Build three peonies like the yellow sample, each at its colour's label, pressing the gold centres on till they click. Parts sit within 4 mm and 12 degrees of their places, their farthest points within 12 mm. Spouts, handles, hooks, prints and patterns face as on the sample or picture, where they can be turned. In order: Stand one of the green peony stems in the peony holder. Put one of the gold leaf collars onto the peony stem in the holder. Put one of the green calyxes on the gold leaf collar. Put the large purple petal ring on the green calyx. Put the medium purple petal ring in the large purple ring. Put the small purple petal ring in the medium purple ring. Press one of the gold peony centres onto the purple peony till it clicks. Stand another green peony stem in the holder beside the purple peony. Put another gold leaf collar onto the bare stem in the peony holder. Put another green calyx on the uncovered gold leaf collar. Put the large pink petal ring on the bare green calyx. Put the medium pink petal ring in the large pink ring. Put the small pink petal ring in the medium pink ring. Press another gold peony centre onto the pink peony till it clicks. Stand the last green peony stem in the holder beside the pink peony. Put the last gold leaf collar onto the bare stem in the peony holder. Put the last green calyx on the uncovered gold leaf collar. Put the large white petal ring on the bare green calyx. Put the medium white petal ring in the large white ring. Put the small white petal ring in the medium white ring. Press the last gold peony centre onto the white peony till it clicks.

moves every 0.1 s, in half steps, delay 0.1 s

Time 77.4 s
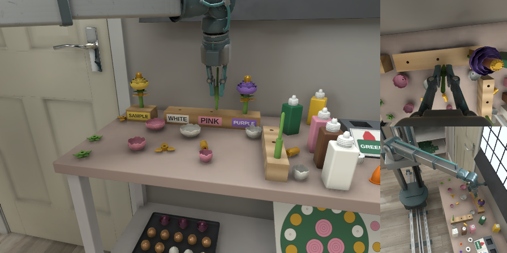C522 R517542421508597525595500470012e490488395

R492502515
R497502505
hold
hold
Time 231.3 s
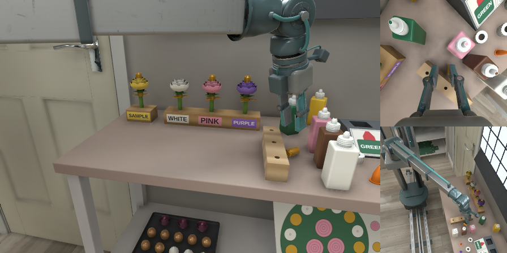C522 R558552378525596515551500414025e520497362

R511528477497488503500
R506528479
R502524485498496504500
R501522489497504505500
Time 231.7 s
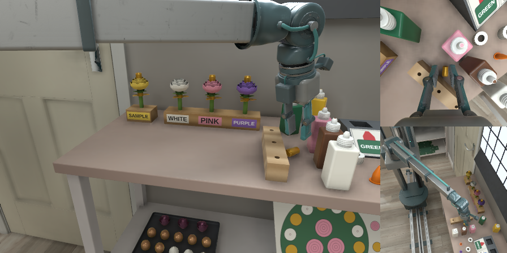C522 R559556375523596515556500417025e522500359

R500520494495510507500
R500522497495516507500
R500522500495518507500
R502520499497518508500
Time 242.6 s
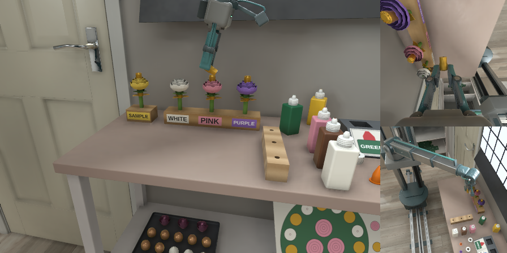C522 R509520403473596510467501405017e501469386

R459496563529550560500
R461508561537546561500
R462516560541542559500
R462524560546538558500
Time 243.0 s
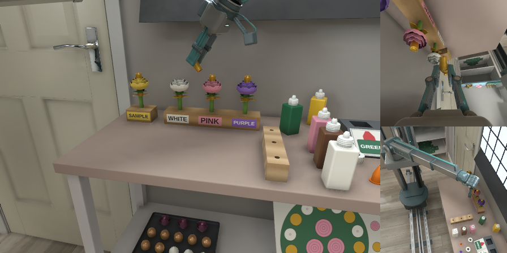C522 R502520414448577538441500419017e508478382

R462528560550536557500
R465530557552534553500
R467530553551532549500
R474524544543528540500
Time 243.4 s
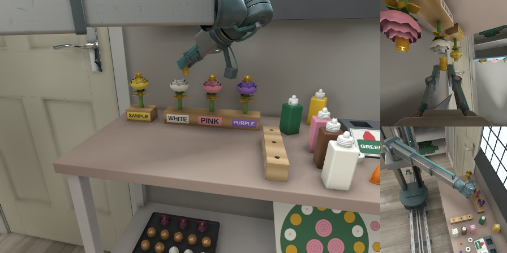C522 R496524422440550562428500430017e508492378

R481518533534522529500
R489512521521514518500
R494506511514508509500
R497504505
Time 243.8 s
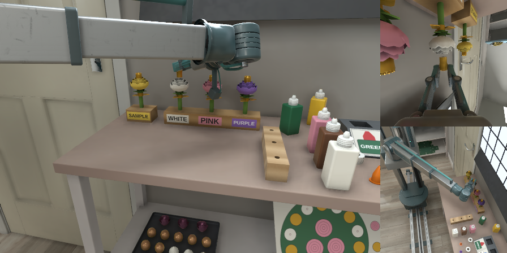C522 R493527427441527576421500439017e504509374

hold
hold
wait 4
R500508500
R500514500
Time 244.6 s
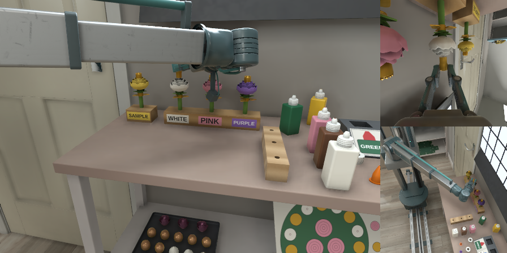C522 R493527428442526577420500440017e503510374

R500522500
R500524500
R500522500
R500516500
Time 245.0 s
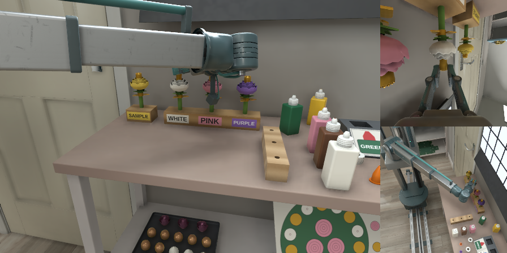C522 R493530428442526577420500440017e503513374

hold
hold
hold
hold
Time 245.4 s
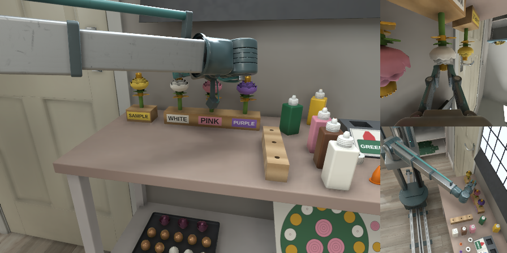C522 R493532428442526577420500440017e503514374

R501504502
R501508502
R501514502
R501518502
R503522503
R503522503497500500500
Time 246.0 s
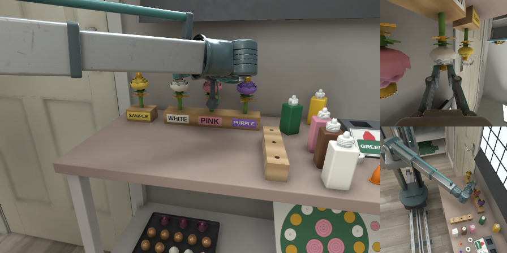C522 R493532428442525577420501440017e504515374

R503522503
hold
R500516503
R500508503
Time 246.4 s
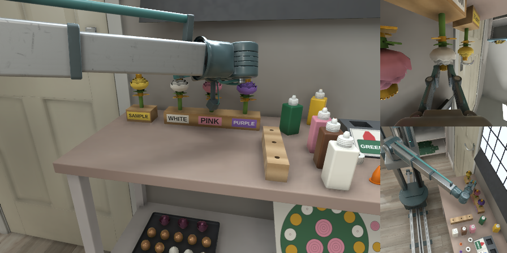C522 R493532428441524577420501439017e504516374

R498502501
R498496501
R498494501
R498492501
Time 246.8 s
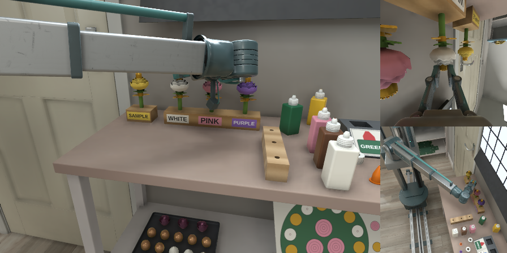C522 R493532428442526577420500440017e504514374

hold
hold
R500498500
hold
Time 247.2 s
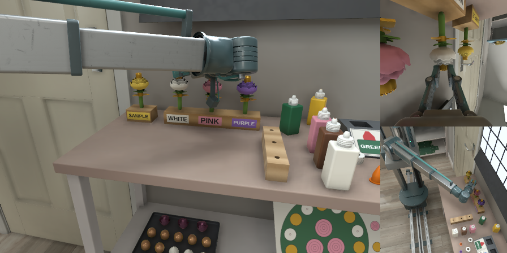C522 R493531428442526577420500440017e503513374

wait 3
R500504500
R500506500
R500508500
hold
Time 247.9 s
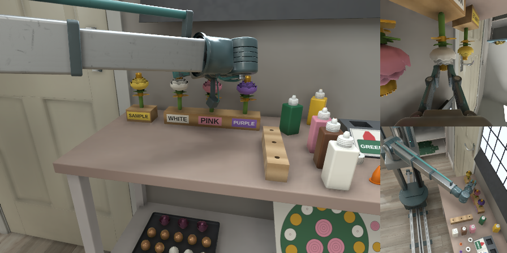C522 R493531428442526577420500440017e503514374

R500504500
hold
hold
R498502501500500500510
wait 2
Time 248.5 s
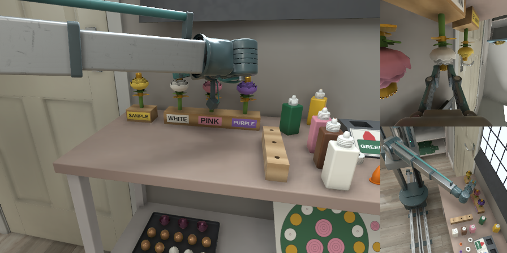C522 R493532428442526577420500440017e503514374

hold
hold
hold
R503498497
R511494488
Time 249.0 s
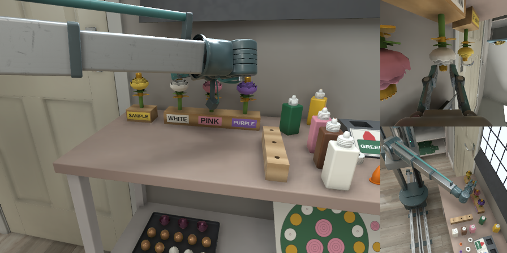C522 R493532428442526577420500440027e503514374

R520486474
R539472450
R556460427
R567454412
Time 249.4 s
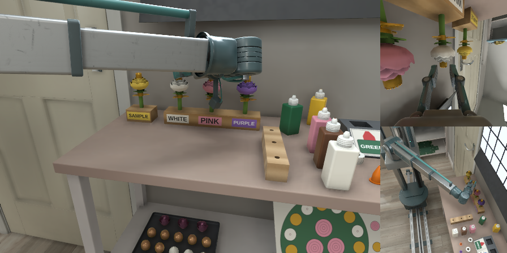C522 R497529423442526577420500440027e508511369

R568454408
R559462422
R547470438
R529482461
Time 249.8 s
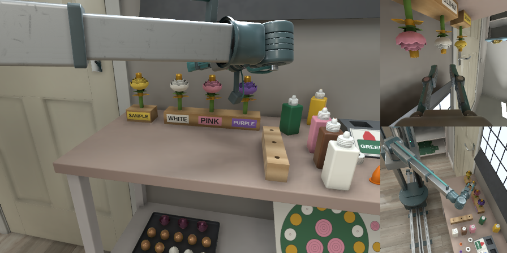C522 R507523410442526577420500440027e517506358

R517490477
hold
hold
hold
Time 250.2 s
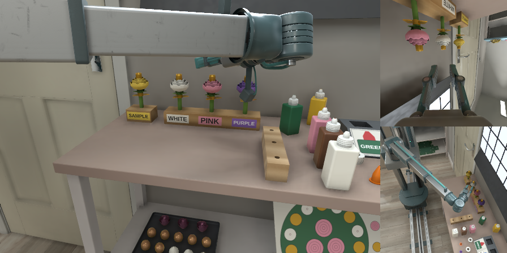C522 R510521406442526577420500440027e519504355

hold
hold
hold
hold
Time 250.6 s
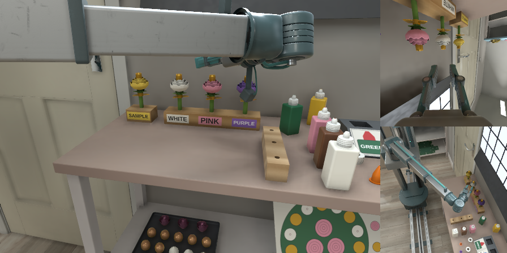C522 R510521406442526577420500440027e519504355

hold
hold
hold
hold
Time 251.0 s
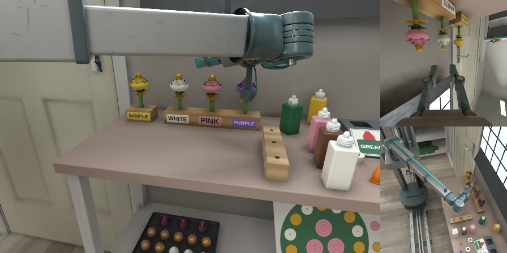C522 R510521406442526577420500440027e519504355

done
